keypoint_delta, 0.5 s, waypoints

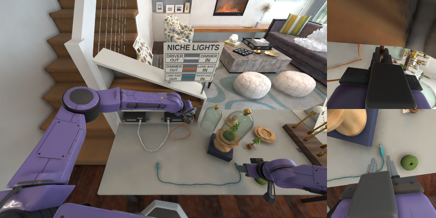R 389 613 183, 1 94 35, 100 0 -1, 29. L 164 525 465, 60 72 35, 77 -64 0, 12. Base. Camera 675, 0 73 68, 100 0 0

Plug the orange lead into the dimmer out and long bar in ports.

R500500501501501500501501500 L501502513491506503509491503 B500500500
